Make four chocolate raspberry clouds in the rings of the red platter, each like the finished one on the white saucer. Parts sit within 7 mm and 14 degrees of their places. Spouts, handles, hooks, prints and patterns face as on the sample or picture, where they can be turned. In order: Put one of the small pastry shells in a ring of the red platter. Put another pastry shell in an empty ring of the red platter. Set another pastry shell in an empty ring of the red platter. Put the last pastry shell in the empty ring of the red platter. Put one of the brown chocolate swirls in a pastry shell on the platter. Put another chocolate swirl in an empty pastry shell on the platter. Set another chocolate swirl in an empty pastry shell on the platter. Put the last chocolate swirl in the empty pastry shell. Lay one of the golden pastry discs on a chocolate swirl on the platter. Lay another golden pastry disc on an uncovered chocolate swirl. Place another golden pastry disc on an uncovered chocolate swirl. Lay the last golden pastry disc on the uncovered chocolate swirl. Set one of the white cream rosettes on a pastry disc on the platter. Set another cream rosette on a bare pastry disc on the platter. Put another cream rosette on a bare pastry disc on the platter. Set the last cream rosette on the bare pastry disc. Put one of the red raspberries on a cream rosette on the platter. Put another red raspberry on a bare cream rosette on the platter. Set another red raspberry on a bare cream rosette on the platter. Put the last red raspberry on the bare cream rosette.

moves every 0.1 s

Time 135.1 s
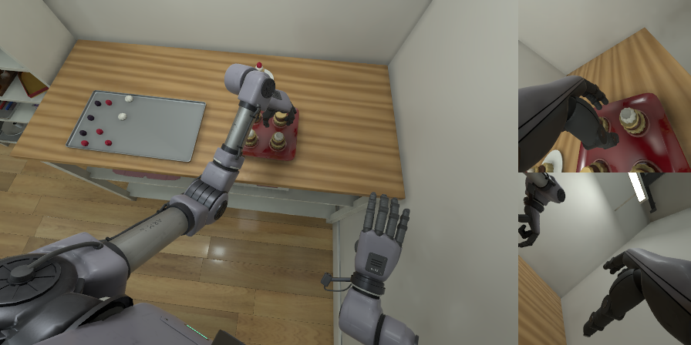C569 R569630272545543578494414551096t515488623i526605624m505606625r484606622l460602603e547641141 L517655356500600500402500479056t515488624i524417626m505418625r489460566l473462559e468632282

hold
hold
B500501501
B501507507
B502517517
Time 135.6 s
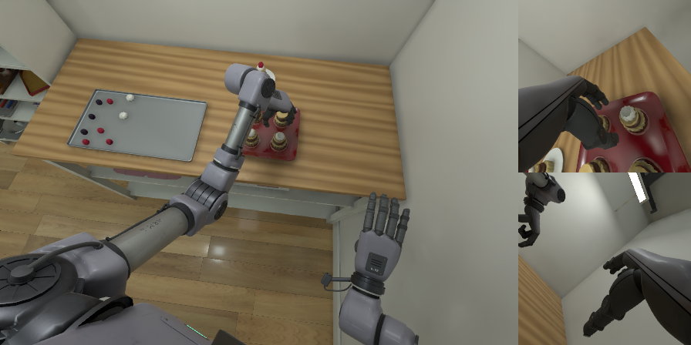C569 R569630272545544578493415551096t515488623i526605624m505606625r484606622l460602603e546641140 L518655356500600500402500479055t515488624i524418625m505418625r489460566l473463559e468632282

B504529530
B505540541
B506551552
B506559559
B506565566
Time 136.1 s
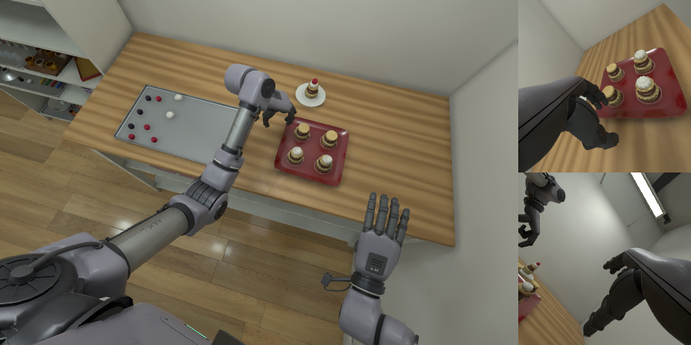C569 R569630272545543578493414551096t515488623i526605624m505606625r484606622l460602603e548641137 L517655356500600500402500479055t515488624i524418625m505418625r489460566l473463559e472633280

B506566568
B506567569
B506564565
B506560562
B506553555
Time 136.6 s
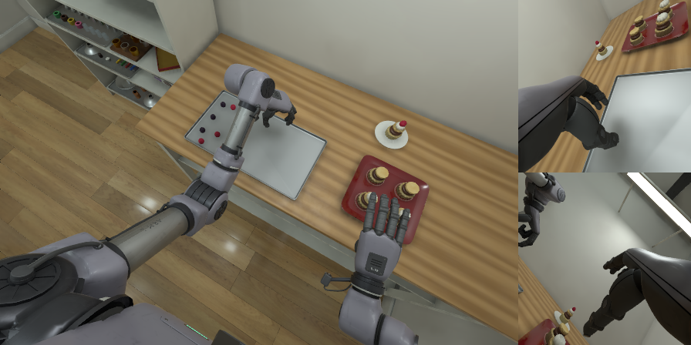C569 R569630272545543578494414551096t515488623i526605624m505606625r484606622l460602603e547641137 L517655356500600500402500479055t515488624i524418625m505418625r489460566l473463559e472633281

B505545547
B504535536
B503522524
B501510511
hold
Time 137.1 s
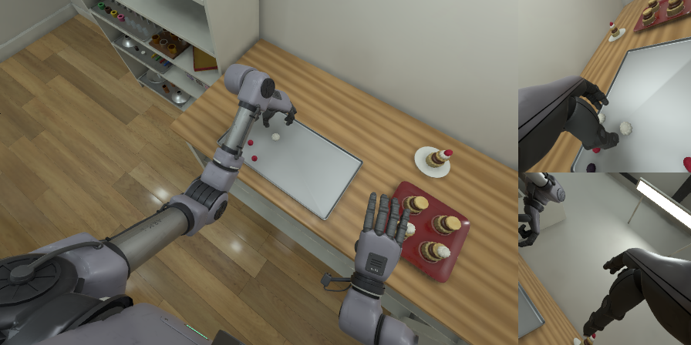C569 R569630272545543578494414551096t515488623i526605624m505606625r484606622l460602603e547641141 L517655356500600500402500479055t515488624i524418625m505418625r489460566l473463559e468633282

hold
hold
hold
hold
hold
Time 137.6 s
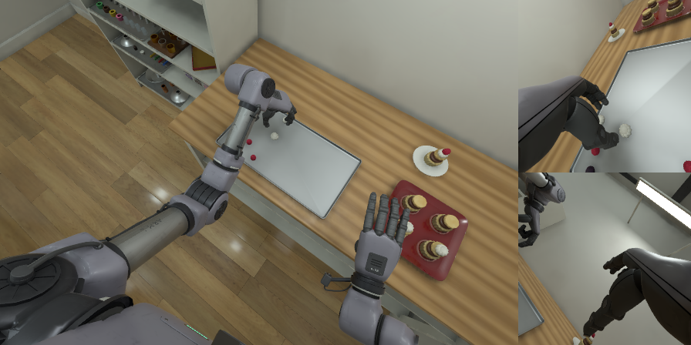C569 R569630272545544578494414551096t515488623i526605624m505606625r484606622l460602603e547641141 L517655356500600500402500479055t515488624i524418625m505418625r489460566l473463559e468632282

hold
L498512501t500497500i500503500m500503500
L496525502t500495500i500505500m500505500
L496537501m500505500
L499539500t500496500i500505500m500505500
